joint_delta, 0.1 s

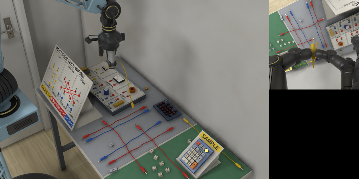R joints 69 7 50 117 -6 60 -77, 519 -189 434, -1 0 -100, 48 88 0, 3, tips 0 -16 158, 30 94 177, 0 11 161, -30 94 176. Torso joints 580. Base. Camera -204 -1207 1358, 49 58 -65, 76 -64 1

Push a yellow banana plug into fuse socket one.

R500500500500500500500497t500509494i500500500m500486492r500500500 B500500500
